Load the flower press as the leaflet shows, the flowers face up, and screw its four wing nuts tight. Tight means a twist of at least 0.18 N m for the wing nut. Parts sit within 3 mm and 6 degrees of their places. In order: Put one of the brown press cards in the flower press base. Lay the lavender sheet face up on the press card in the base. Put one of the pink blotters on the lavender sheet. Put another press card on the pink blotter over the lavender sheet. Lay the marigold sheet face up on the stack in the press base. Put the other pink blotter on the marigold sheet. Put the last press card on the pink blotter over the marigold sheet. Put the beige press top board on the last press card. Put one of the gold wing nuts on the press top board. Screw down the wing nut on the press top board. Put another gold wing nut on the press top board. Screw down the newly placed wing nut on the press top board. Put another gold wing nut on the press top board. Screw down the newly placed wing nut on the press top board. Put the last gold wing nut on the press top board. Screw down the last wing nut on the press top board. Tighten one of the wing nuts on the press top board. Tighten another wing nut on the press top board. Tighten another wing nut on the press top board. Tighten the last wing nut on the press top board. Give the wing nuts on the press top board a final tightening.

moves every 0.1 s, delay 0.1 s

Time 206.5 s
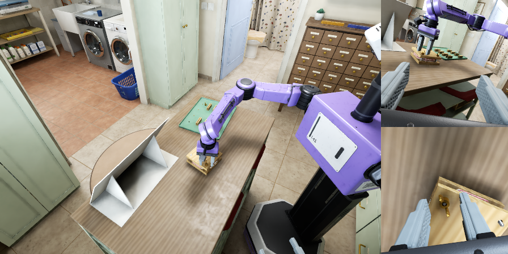C542 R516702405500600500401500510043e565640473 L564677307472494596595487527094e649634262

R501500500500500500460
R500500500500500500460
R500500500500500500460
hold
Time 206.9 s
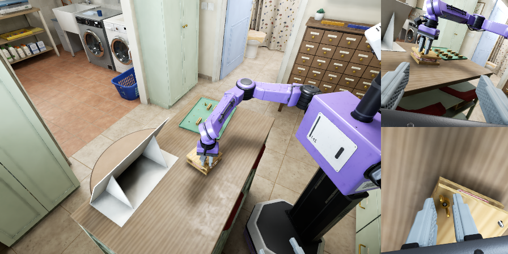C542 R517702405500600500401500510010e565640473 L564677307472494596595487527094e649634262

hold
R500500500500516500500
R500500500500539500500e500494500
R500500500500559500500
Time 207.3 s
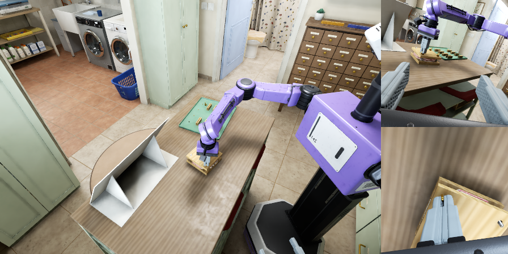C542 R517702405500600500401500513003e565640473 L564677307472494596595487527094e649634262

R500500500500567500500
R500500500500569500500e500486498
R500500501500569500500
R500500501500569500500
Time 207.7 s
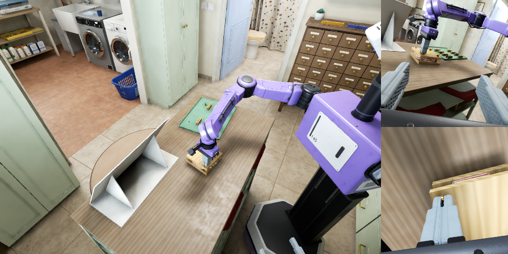C542 R517702405500600500445500583003e565635472 L564677307472494596595487527094e649633263

R500500501500569499500e501485497
R500500500500569499500
R500500500500569499500e501486495
R500500500500569499500
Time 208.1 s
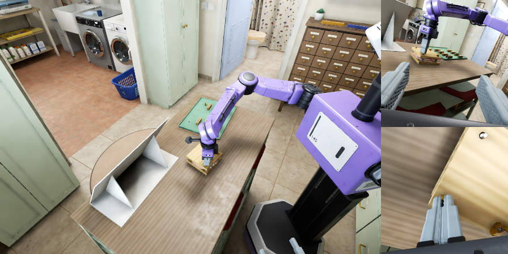C542 R517702404500600499525501597003e565629471 L564677307472494596595487527094e649634263

R500500501500569499500e501487495
R500500501500569499500
R500500501500569499500
R500500501500569499500e502483491
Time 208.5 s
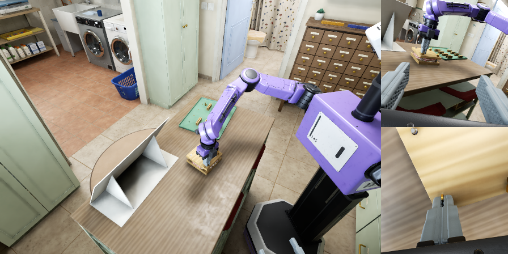C542 R517702404500600499583500556003e566625469 L564677307472494596595487527094e649633263

R500500501500569499500
R500500500500569500500e503485491
R500500500500569500500
R500500500500569500500
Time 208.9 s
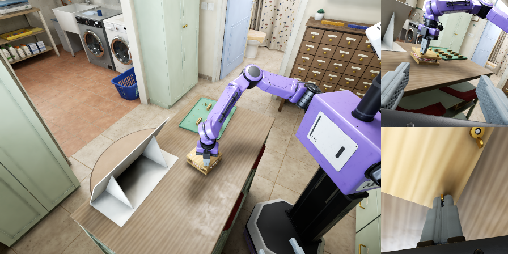C542 R517702405500600499597500475003e567619466 L564677307472494596595487527094e649633263

R500500500500569499500e504483487
R500499501500569499500
R500499501500568499500
R500499501500568499500e505484483
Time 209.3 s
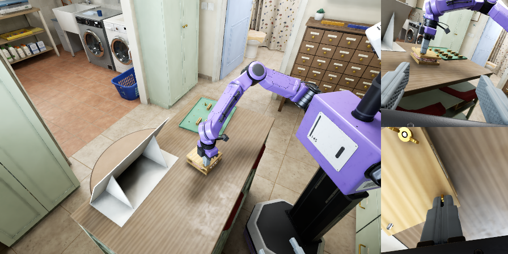C542 R517702405500600499547499412003e568613462 L564677307472494596595487527094e649633263

R500499500501569499500
R500500500501569499500e506487481
R500499500500569500500
R500499500500569500500
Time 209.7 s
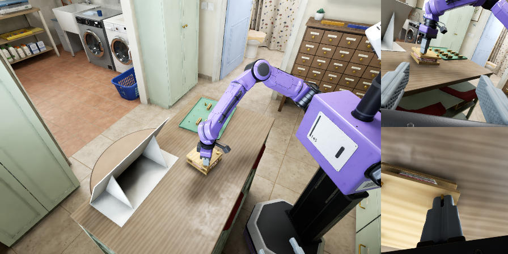C542 R517702405500600500466500406003e570607455 L564677307472494596595487527094e649633263

R500499500500569500500e509486479
R500499500500569500500
R500499500500568500514
R500499500500552500512
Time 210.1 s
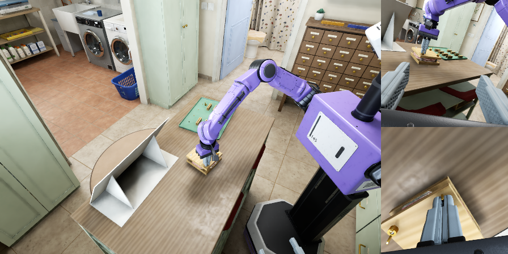C542 R517702405500600499407500462003e573603448 L564677307472494596595487527094e649633263

R500499501500529500500
hold
hold
hold
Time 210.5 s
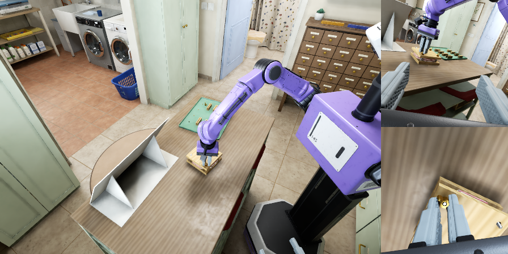C542 R517702405500600499400500508015e575600443 L564677307472494596595487527094e649633263

hold
hold
hold
hold
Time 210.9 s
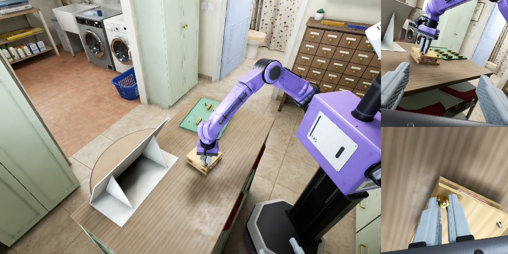C542 R517702405500600499400500507015e575600443 L564677307472494596595487527094e649633263

R500489501500500500508e502496505
R501478504500498500500e505490509
R501472518500486500500e507486523
R503478535500471500500e506487537
R503490553500460500500e504492551
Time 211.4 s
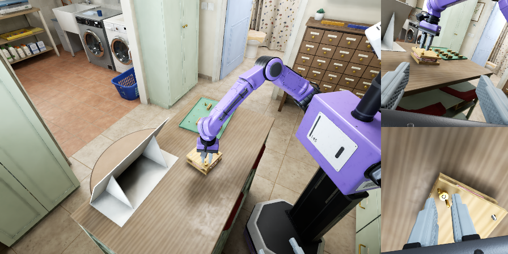C542 R517696406500600499400500503023e577597446 L564677307472494596595487527094e649633263

R503500562500456500500e503498557
R503506566501456500500e504504558
R503508566501456500500e507508558
R504507565501456500500e509512558
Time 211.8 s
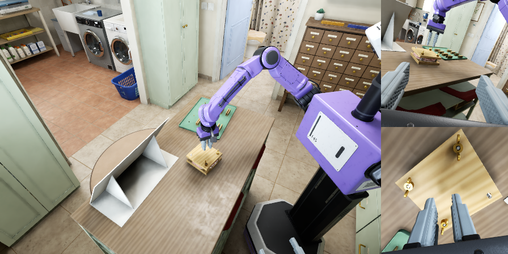C542 R518695429500600499414499449023e579597470 L564677308472494596595487527094e649633263

R504507565501456500500e512516557
R504507565501456500500
R504508566501456500500
R503508566501456499500
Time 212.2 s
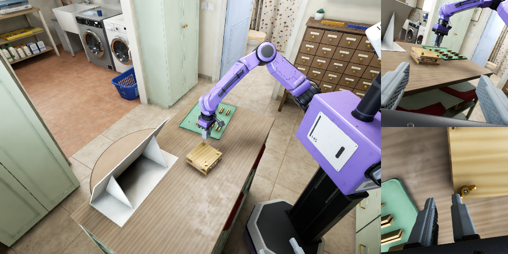C542 R519697451500600499452499412023e584602490 L564677307472494596595487527094e649634262

R503507566501456499500e521528548
R503507565501456500500
R504507566500456500500
R504508566500456500500
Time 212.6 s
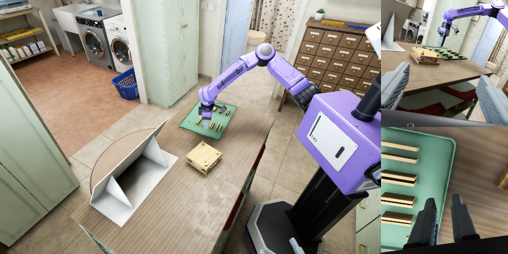C542 R520699471500600499497499400023e590610503 L564677307472494596595487527094e649633263

R504508566501456500500
R503507566501456500500e522530525
R503507566501456500500e520530521
R503507566501456500500e517529517
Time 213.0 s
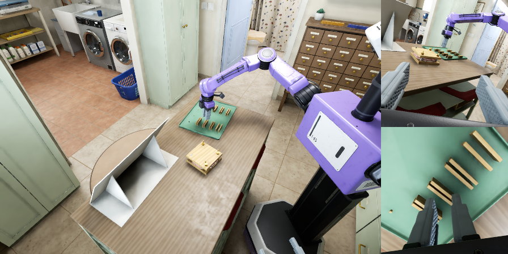C542 R521702497500600499554499416023e600623516 L564677307472494596595487527094e649633263

R503507567501456500500
R503507566501456500500
R503506566501456500500
R503506563501456500500
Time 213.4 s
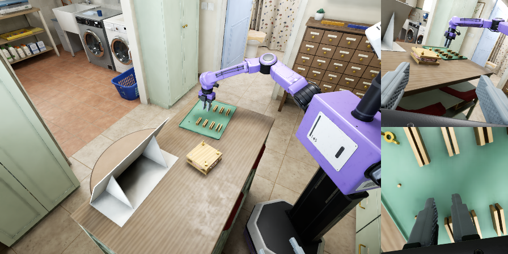C542 R522705517500600499586499450023e603629519 L564677307472494596595487527094e649633263

R502506559501456501500
R501504548501456501500
R500503535501458501500
R500501520501471500500
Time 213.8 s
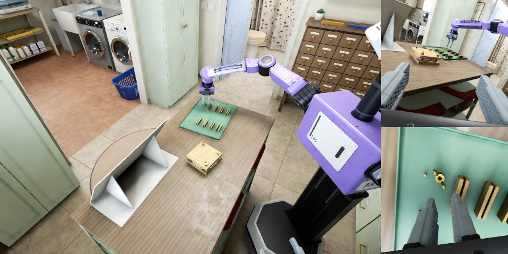C542 R523707538500600499600500501023e602632519 L564677307472494596595487527094e649633263

R499500509501485500500
R499499502
hold
hold
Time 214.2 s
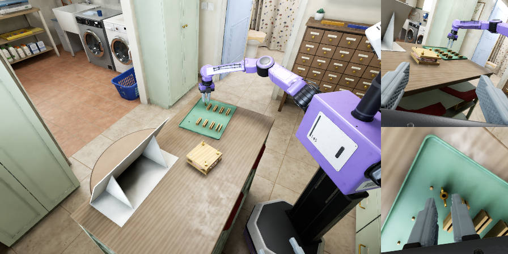C542 R523707543500600500596500527023e600632518 L564677307472494596595487527094e649633263

R500505500499500500495
R500510499499500500494
R500513499
R499513500
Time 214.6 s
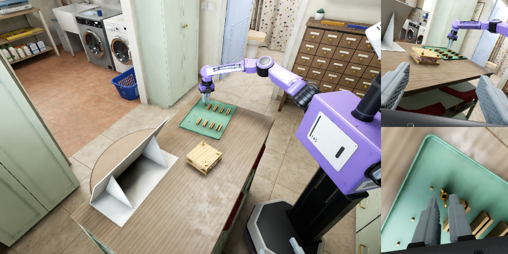C542 R523709543500600499596500527017e600632518 L564677307472494596595487527094e649633263

R500512500
R500511500
hold
R500503500
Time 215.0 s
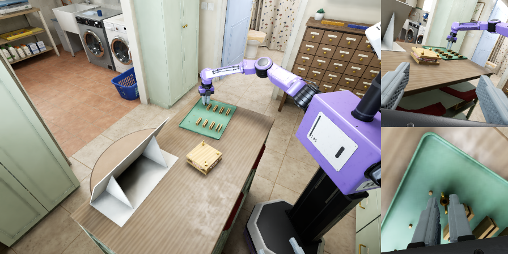C542 R523713543500600499596500527017e599633517 L564677307472494596595487527094e649633263

hold
R500500500500500500484
hold
hold
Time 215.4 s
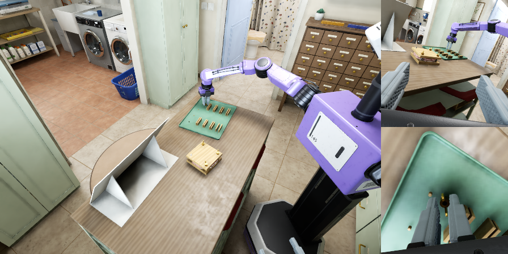C542 R523714543500600499596500527009e598633517 L564677307472494596595487527094e649633263

hold
hold
hold
R500488500
R500476499500498500500
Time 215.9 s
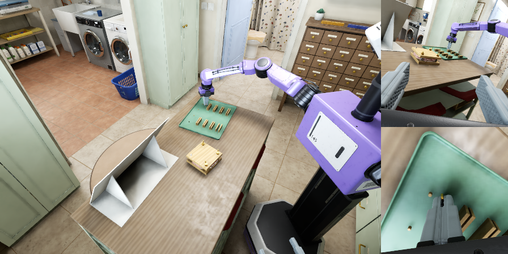C542 R523714543501600499596500527003e598633517 L564677307472494596595487527094e649633263

R501464492500491501500
R502461482500482500500
R503468465500476500500
R504477450500473499500
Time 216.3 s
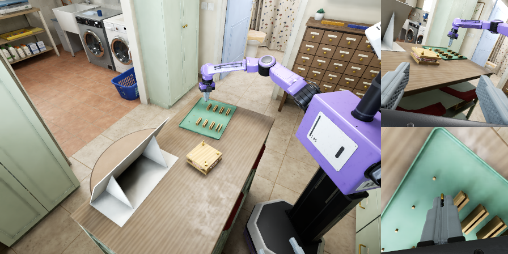C542 R523702540500600500592501539003e603632519 L564677307472494596595487527094e649633263

R504486440500473499500
R504490436500472499500
R504491435499473500500
R505492435499473500500e499500500
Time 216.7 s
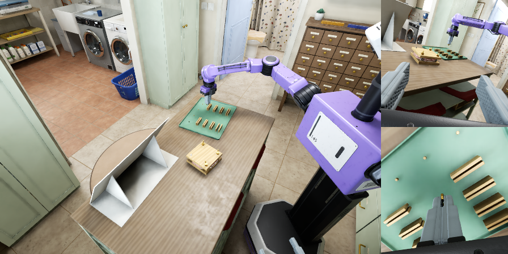C542 R524697520500600501575500567003e608633522 L564677307472494596595487527094e649633263

R503492435499473500500e494495497
R501493435499472499500e487489493
R498494435499472499500e482481489
R495495434499472499500e476477484
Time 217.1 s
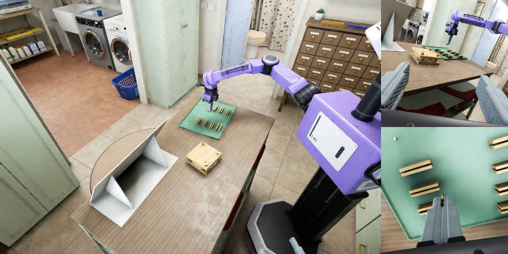C542 R525694495500600500545500589003e605630520 L564677307472494596595487527094e649633263

R492496435500473500500e471476479
R489496435499473500500
R485497436499473500500
R482498436499472500500
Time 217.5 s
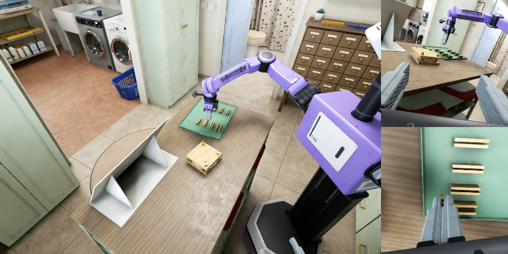C542 R522692475500600501518499598003e597623514 L564677307472494596595487527094e649634263

R478499437499472500500
R476500438499473500500
R474500439499478500500
R472501440499483501500e465501453
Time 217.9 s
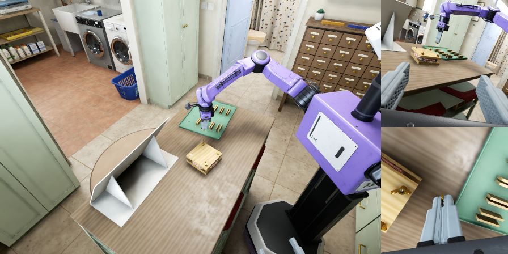C542 R515692454501600500486500599003e584617501 L564677307472494596595487527094e649634262

R471502441499490501500e467504450
R470503441499495501500e470507447
R471505443e473510445
R474508447
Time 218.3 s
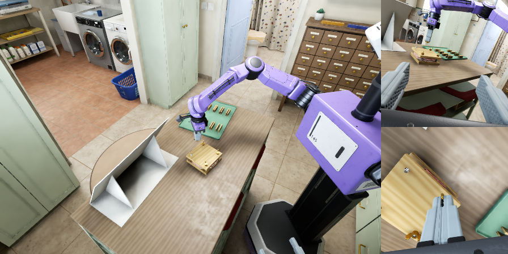C542 R503692431500600500474500597003e570618478 L564677307472494596595487527094e649633262

R481514460
R488517474
R494514488
hold
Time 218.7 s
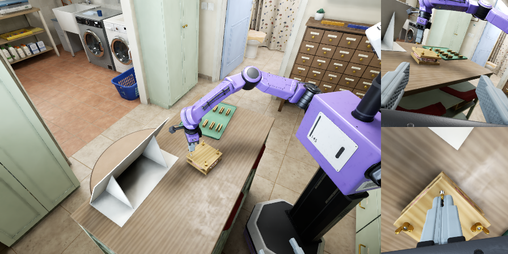C542 R498696421500600500474500597003e566622468 L564677307472494596595487527094e649633263

hold
hold
hold
hold
hold
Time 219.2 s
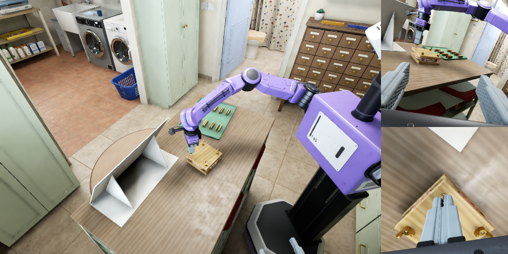C542 R498697420500600500474500597003e566623467 L564677307472494596595487527094e649633263

R501502500
R501504500
R502506501500500499500
R501506501
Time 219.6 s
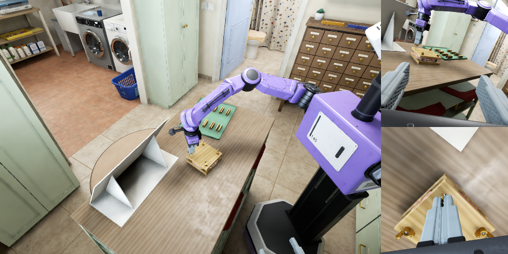C542 R498698420500600500474500597003e566623467 L564677307472494596595487527094e649633263

R501506501
R500505500
R500506500
R500505500500503500500
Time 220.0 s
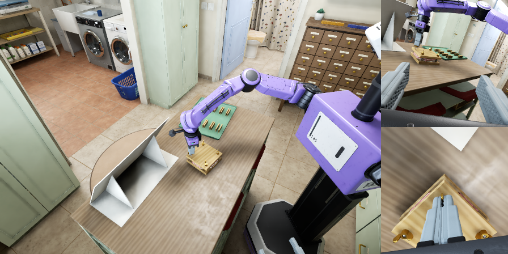C542 R498700420501600500474501597003e565624466 L564677307472494596595487527094e649633263

R500504500500522500500
R500502499500545500500
R500502499500562500500 L499500502500499501500
R500502499500567500500e501490492 L498500503500498501497
